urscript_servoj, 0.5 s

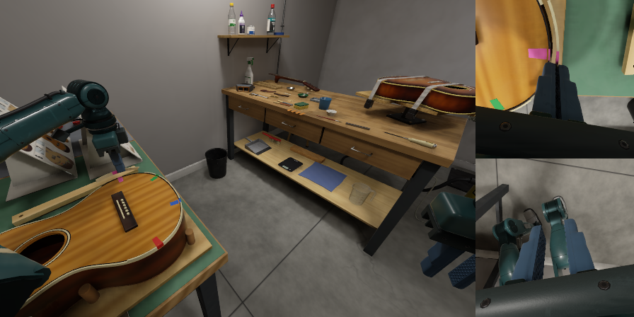R joints 93 60 -72 130 -76 104 -98, 331 -220 165, 1 0 -100, -18 -98 0, 22. L joints 76 78 -63 91 87 -104 -31, 420 492 130, 0 0 -100, 68 73 0, 2. Torso joints 364. Base. Camera 114 27 451, 79 26 -56, 31 -95 0
servoj([1.6221, 1.0497, -1.2625, 2.2706, -1.3311, 1.8213, -1.7090]) # right
rq_move(204) # right
servoj([1.3269, 1.3650, -1.0949, 1.5798, 1.5209, -1.8108, -0.5488]) # left
rq_move(251) # left
set_torso([0.364])
set_base([0.000, 0.000, 0.0000])

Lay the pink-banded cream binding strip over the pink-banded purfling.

servoj([1.3139, 1.3568, -1.0994, 1.5817, 1.5161, -1.7918, -0.5253]) # left
rq_move(255) # left
set_base([0.000, 0.000, 0.0001])
